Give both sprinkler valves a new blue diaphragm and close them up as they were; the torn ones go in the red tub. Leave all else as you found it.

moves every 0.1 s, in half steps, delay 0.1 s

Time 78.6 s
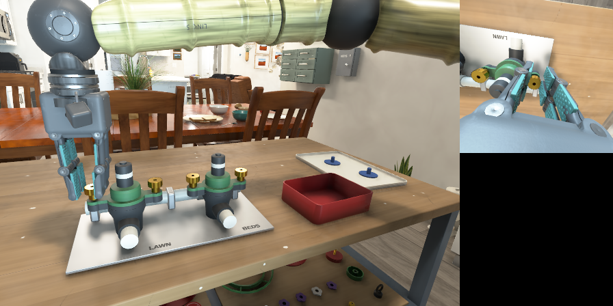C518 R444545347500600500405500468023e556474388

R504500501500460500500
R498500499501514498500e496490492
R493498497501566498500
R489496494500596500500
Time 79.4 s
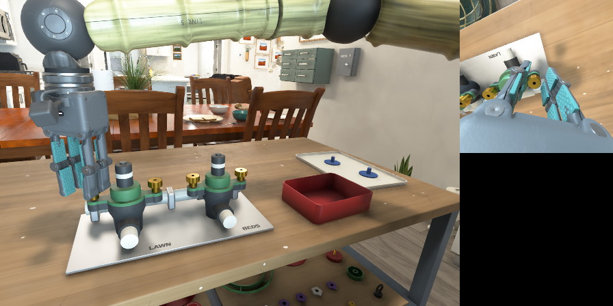C518 R441545347500600500405500532031e554471385

R490498510500610500500
R492498509500610500500e494476485
R494500511500608500500e497476487
R496500512502608501500e499476489
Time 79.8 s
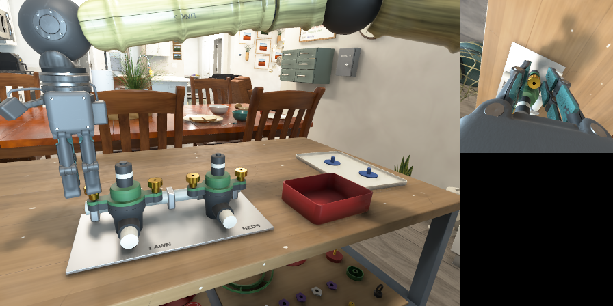C518 R439545349501600500458500591031e553467382

R500500513502608501500e500474490
R503500513500608500500e502474491
R503498513500608500500e505472491
R507500513500608500500e505470491
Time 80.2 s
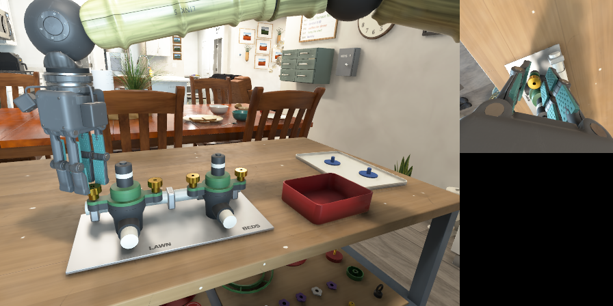C518 R439545352500600500537500593031e553462380

R510500510500610500500
R512500507500608500500
R512500504500604500488
R509502505501570498500
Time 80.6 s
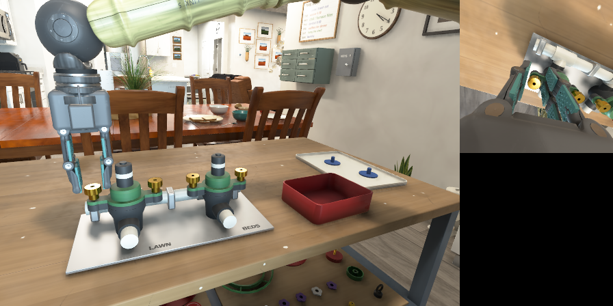C518 R441545354500600500593500538031e554455378

hold
R497500497500468500500
R491500495500420500500
R489500494500396500500
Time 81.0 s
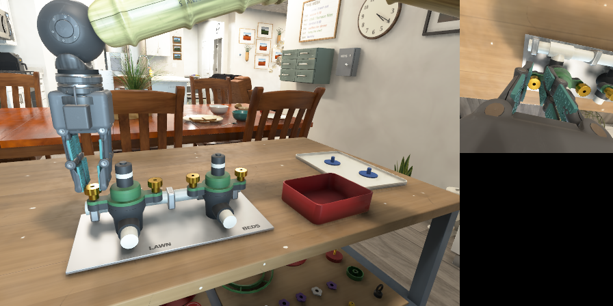C518 R441545354500600500594500535023e554453377

R489500491500390500500e494532511
R492500488497388500500e495530509
R494500488497390500500
R497500487499392502500
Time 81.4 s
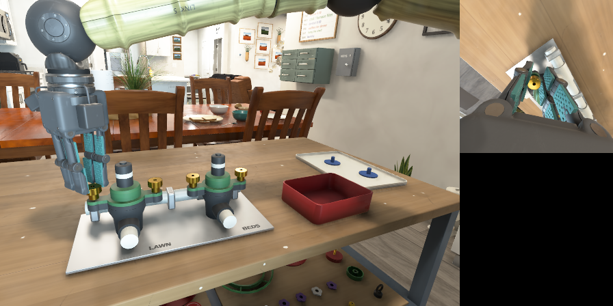C518 R439545352500600500539500592023e553460379

R501500486499392502500
R503500487497392500500
R506500487498392499500
R507500488498390499500
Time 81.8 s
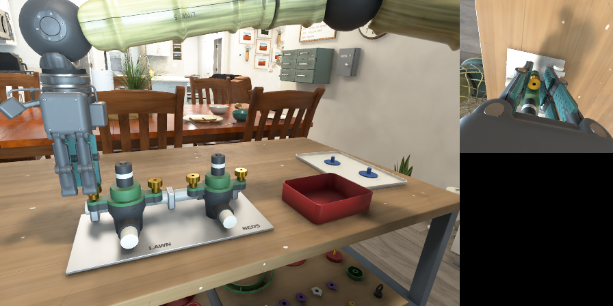C518 R439545349500600500461500592023e553466381

R510500490498390499500
R512500492498392499500
R514500496498392499500
R514500499498392499500
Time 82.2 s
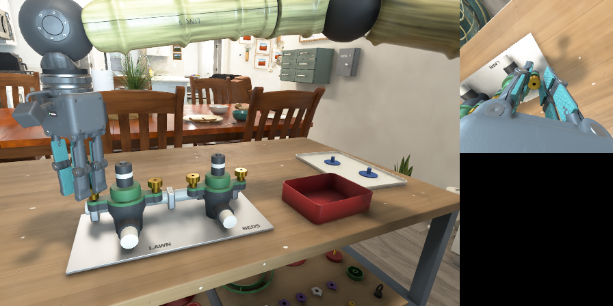C518 R441545347500600501406500534023e554470384

R514500501498394499500e510512516
R513500503498394499500
R512500504500408500500
R506500502500448500500
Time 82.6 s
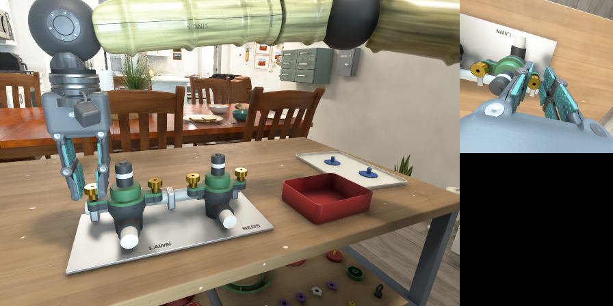C518 R444545347500600500409500458023e556474388

hold
hold
R500500500500498500510
R500500500500502500508
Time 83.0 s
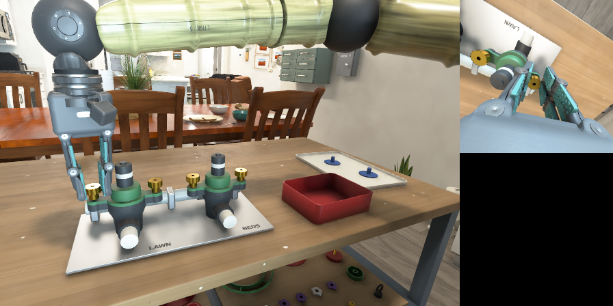C518 R445545347500600500416500445023e556475389

R497498497500538500500
R491496495501580498500
R487496494501602498500
R486498499500608500500
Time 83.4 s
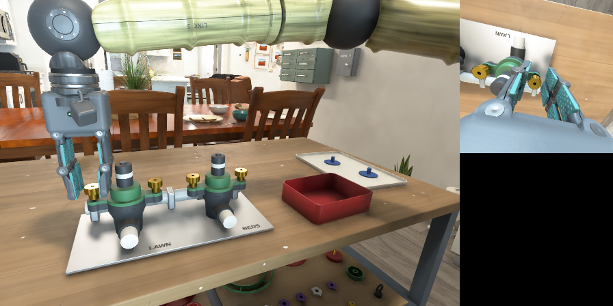C518 R443545347500600500402501480031e556473388

R487500503500608500500
R488500506500608500500
R488500506500608500500
R491498508502608501500e496474486
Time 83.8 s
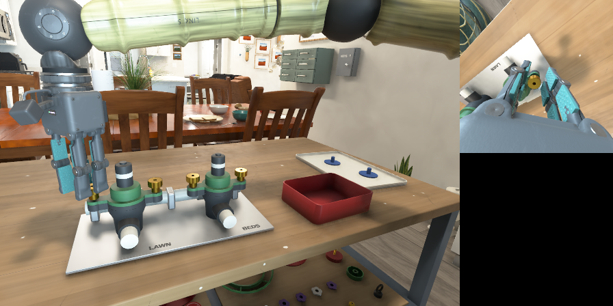C518 R440545347501600500418501557031e553470384

R493498512502608501500e499470486
R494498513500610500500
R497500513500610500500
R500500513500608500500
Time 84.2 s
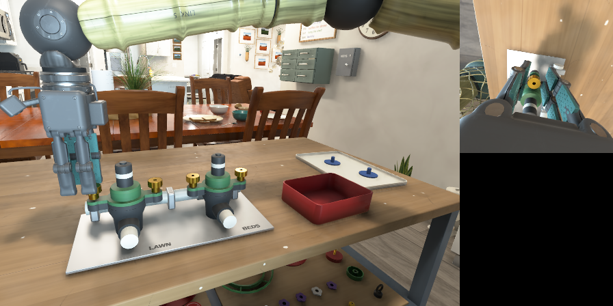C518 R439545350500600500485500599031e553465381

R503500513500608500500
R506498512500608500500
R508500512500608500500
R511500509501608498500e506462487
